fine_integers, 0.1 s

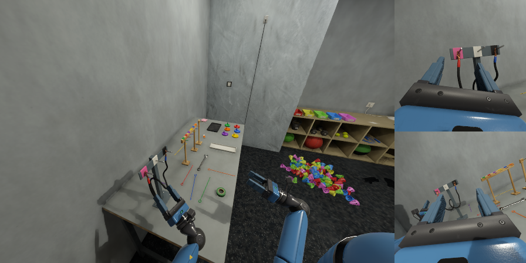R 490 -378 297, 67 69 27, 74 -62 -27, 70. L 513 39 286, 70 50 51, 69 -66 -29, 70. Base. Camera 117 -20 814, 84 -20 -50, -23 -97 0
49012,-37833,29677,-14666,-3862,-17264,6988,51279,3927,28647,-12407,-1723,-19363,6984,0,0,0

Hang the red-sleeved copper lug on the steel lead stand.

49081,-37871,29637,-14673,-3856,-17272,6988,51423,3912,28621,-12384,-1725,-19354,6984,9,5,0
